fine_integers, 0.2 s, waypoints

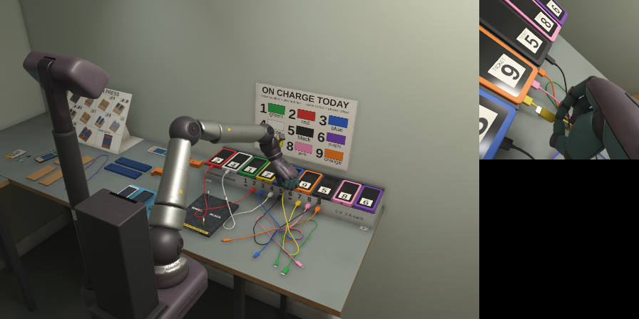R 612 -145 921, -8 4 -100, -7 -100 -3, 0, tips 17 39 107, 20 52 108, 7 44 68, -10 42 60, -21 40 54. Base. Camera -618 -636 1802, 76 43 -49, 49 -87 0
61183,-14463,92078,-31014,991,1323,0,1703,3905,10664,1963,5224,10815,671,4375,6752,-960,4176,6014,-2145,4028,5448,0,0,0

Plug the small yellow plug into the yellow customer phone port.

61089,-7517,92081,-30809,1383,1734,0,1964,5357,9711,2223,3927,9912,669,4373,6738,-1011,4202,5928,-2121,4027,5443,-2,0,0
